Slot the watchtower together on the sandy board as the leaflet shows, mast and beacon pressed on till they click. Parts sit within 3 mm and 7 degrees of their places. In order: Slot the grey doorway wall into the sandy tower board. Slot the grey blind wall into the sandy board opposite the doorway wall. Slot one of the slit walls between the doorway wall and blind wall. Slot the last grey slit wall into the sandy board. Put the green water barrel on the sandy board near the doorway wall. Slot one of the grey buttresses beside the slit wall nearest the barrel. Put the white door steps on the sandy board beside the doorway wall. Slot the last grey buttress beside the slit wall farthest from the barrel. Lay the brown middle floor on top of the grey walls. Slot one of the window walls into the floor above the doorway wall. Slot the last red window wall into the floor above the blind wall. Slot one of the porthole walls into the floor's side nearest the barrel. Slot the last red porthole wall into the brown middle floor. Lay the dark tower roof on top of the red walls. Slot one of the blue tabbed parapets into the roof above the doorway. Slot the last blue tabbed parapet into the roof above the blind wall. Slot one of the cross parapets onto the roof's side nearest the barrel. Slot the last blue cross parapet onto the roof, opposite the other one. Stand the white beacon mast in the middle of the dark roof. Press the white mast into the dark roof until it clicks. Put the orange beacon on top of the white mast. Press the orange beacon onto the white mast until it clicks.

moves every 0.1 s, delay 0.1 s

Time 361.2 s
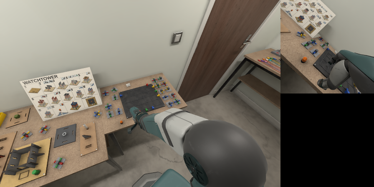C550 R488665338492599513461485591030t515515624i515578625m506544574e528546260 E552550

B575500504
B576500505
B576500504
B576501504
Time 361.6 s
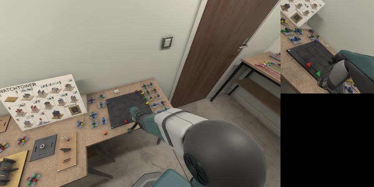C550 R488666338492599513461485591030t515515624i515578625m506544574e528546260 E552550

B575501505
B575500503
B574500502
B573500504
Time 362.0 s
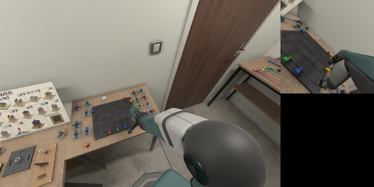C550 R488666338492599513461485591030t515515624i515578625m506544574e528546260 E552550

B571501505
B570500504
B568500502
B567500503
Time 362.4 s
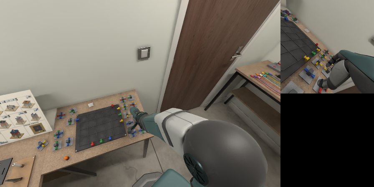C550 R488666338492599513461485591030t515515624i515578625m506544574e525546258 E552550

B564500504
B562500504
B560500504
B557500504
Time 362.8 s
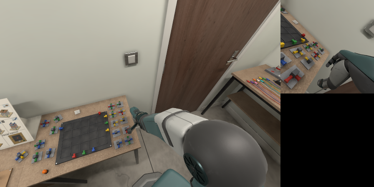C550 R488666338492599513461485591030t515515624i515578625m506544574e525546258 E552550

B554500503
B550500503
B548500503
B545500503
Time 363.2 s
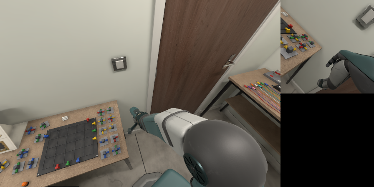C550 R488666338492599513461485591030t515515624i515578625m506544574e528546260 E552550

B541500502
B537500502
B533500502
B530500502
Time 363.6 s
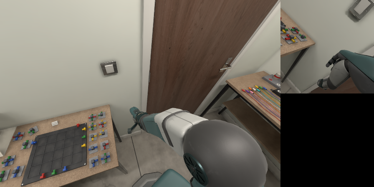C550 R487666338492599512461485591030t515515624i515578625m506544574e528546260 E552550

B526500501
B521500501
B517500501
B514500501
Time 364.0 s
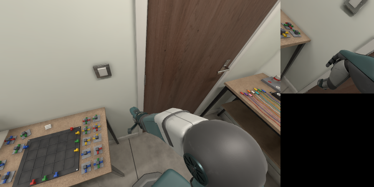C550 R488666338492599513461485591030t515515624i515578625m506544574e528546260 E552550

B510500500
hold
B501500501
B501500505
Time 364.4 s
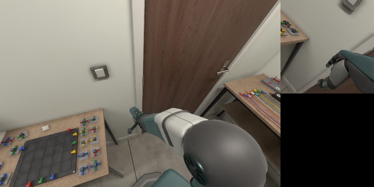C550 R487666338492599512461485591030t515515624i515578625m506544574e528546260 E552550

B503500512
B505500520
B507501528
R499500499 B508501534
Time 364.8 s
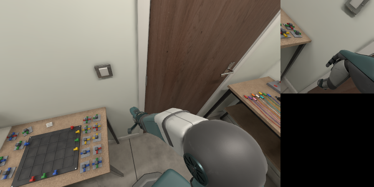C550 R488665338492599513461485591030t515515624i515578625m506544574e528546260 E552550

B509501540
B510501546
B512501553
B514501558
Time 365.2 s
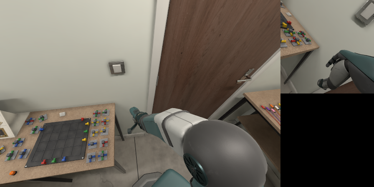C550 R487666338492599512461485591030t515515624i515578625m506544574e528546260 E552550

B515501562
B515501567
B516501572
R499500499 B517502575
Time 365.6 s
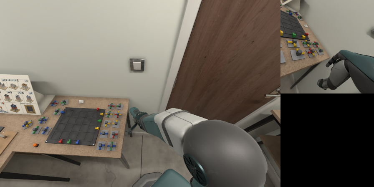C550 R487666338492599512461485591030t515515624i515578625m506544574e528546260 E552550

B518502578
B519502579
B519502580
B519502582
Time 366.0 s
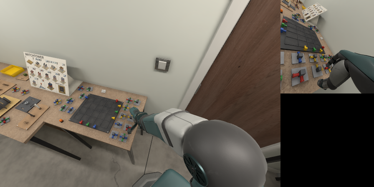C550 R487666337492599512461485591030t515515624i515578625m506544574e529546260 E552550

R499499500 B519502582
B519502583
B519502582
B518502581
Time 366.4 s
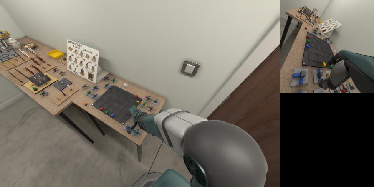C550 R487665338492599512461485591030t515515624i515578625m506544574e528546260 E552550

B518502580
B517502577
B517502574
B516502570
